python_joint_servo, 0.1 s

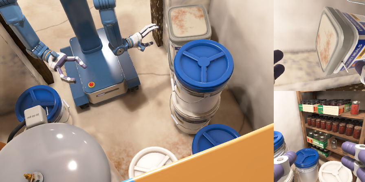R joints 121 0 121 140 -79 -91, 588 -78 968, 75 63 -20, 65 -76 0, 66, tips 0 -42 146, 12 40 146, -12 40 146. L joints 93 -15 92 117 73 1, 382 358 790, -21 93 -29, 7 -28 -96, 105, tips 0 62 146, 12 -61 147, -12 -60 147. Torso joints 736. Camera 1345 49 2024, -47 8 -88, 33 94 -9
right.servo_j([2.114, 0.005, 2.108, 2.438, -1.382, -1.584])
right.gripper.move(0.066)
right.move_thumb(0.000, -0.042, 0.146)
right.move_index(0.012, 0.040, 0.146)
right.move_middle(-0.012, 0.040, 0.146)
left.servo_j([1.619, -0.254, 1.609, 2.047, 1.267, 0.011])
left.gripper.move(0.105)
left.move_thumb(0.000, 0.062, 0.146)
left.move_index(0.012, -0.061, 0.147)
left.move_middle(-0.012, -0.060, 0.147)
torso.move(0.736)

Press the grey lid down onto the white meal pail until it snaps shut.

finish()
